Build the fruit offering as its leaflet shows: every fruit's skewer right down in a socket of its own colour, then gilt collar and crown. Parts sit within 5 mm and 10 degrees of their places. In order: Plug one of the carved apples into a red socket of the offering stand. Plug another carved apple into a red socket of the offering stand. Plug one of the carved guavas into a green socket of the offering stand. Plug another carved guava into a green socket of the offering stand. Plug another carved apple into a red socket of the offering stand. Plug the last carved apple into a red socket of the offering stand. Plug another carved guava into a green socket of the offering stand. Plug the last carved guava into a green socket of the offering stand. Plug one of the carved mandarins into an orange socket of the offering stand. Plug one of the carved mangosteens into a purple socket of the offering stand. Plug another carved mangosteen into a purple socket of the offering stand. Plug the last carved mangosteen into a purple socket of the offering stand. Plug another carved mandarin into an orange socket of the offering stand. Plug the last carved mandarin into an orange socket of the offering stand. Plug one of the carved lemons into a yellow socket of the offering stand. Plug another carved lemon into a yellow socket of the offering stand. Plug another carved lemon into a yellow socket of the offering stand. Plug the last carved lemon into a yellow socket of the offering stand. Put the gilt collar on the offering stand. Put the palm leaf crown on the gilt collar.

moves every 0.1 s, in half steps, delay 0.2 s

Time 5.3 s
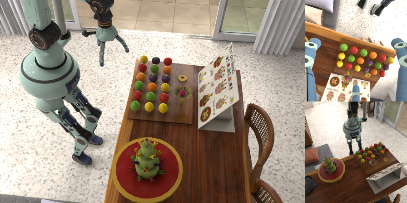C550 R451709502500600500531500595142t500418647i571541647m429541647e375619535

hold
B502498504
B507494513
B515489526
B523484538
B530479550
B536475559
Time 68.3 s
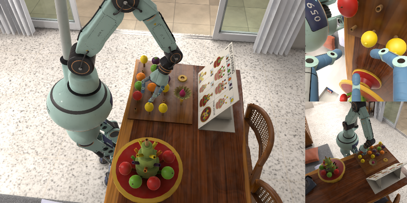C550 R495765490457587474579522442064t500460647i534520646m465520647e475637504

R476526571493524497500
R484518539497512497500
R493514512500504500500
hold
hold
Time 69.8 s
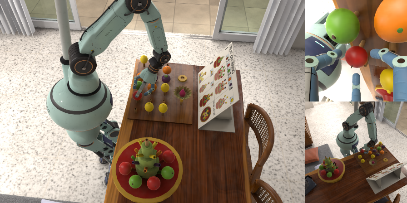C550 R481784505454586476564513424064t500460647i534520646m465520647e485647513

R494510498
hold
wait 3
Rt500506500i495497500m505497500
Rt500502500i498499500m502499500
Rt500508498i491495498m509494498
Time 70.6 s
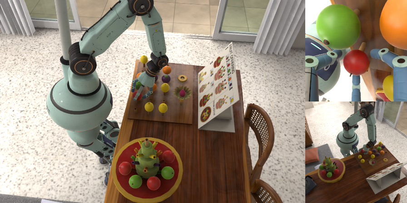C550 R480787504454586476564513424063t500461647i534520646m465520647e486649514

Rt500505500i496498500m504497500
Rm504498500
Rt500503501i498498501m503499501
Rt500501500i500499500m501500500
Rt500507497i491495497m509495497
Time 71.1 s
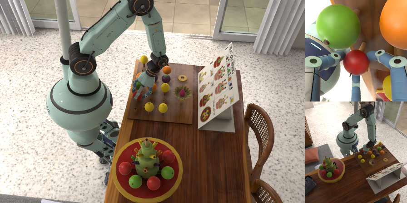C550 R480787504454586476564513424048t500468647i528517646m472516646e486649514

Rt500514495i483490493m517490493
Rt500517493i479488490m521487490
R500498500t500516494
R500486500i480489491
R500470500m519489491
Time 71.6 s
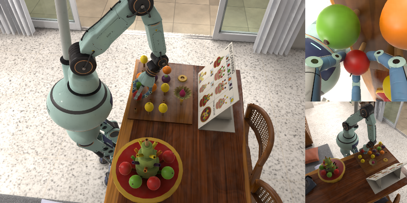C550 R480787504454586476564513424044t500470646i526515646m475515646e486649514

R500452500
R500442497
R499448482496502499500
R502458463491502498500
R505458437483504496500
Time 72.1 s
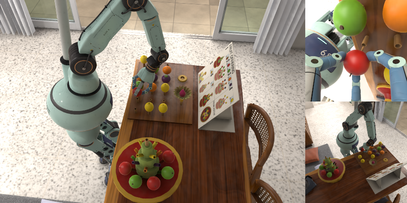C550 R480776504455586476564512424043t500470646i526515645m475515646e477640510

R505452411474508494500
R508450395468508492500
R513452389468508489500
R514458388468506489500
R514462385468506489500
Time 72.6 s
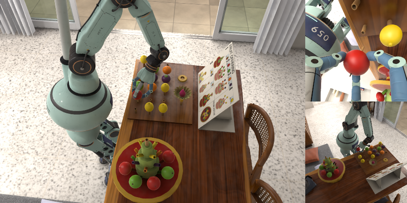C550 R482763482458582462559493420043t500470646i526515645m475515646e469633502

R513468382466506488500
R513474379466506488500
R511480378466506488500
R509484378467504486500
R506490384467504486500
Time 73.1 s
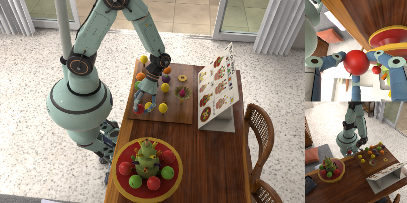C550 R486755450463573443551465422043t500470646i526515645m475515646e468632492

R503496394470504486500
R501500419478502490500
R502504447487500494500
R503506471
R503506487
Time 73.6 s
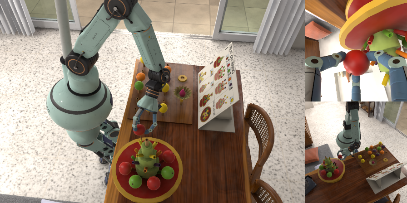C550 R487753423468562429543442430043t500470646i526515645m475515646e473636483

R501506496
hold
hold
hold
R501506493503498500500
